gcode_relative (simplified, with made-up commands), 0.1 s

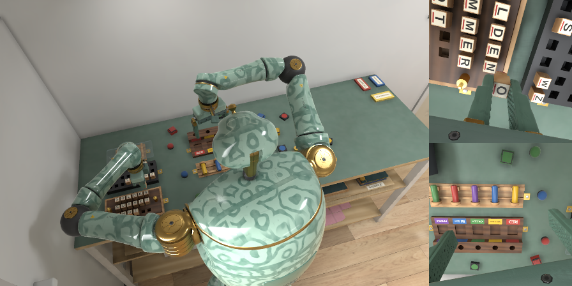R 410 -37 319, 0 0 -100, 0 100 0, 110. L 470 276 99, 1 0 -100, 97 -24 1, 18. Base. Camera -276 251 1140, 58 -25 -77, -46 -88 -6

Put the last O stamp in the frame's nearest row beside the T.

T2 G91 G1 X-17.7 Y11.7 Z-0.8 A0.0 B0.0 C0.0 S12.1
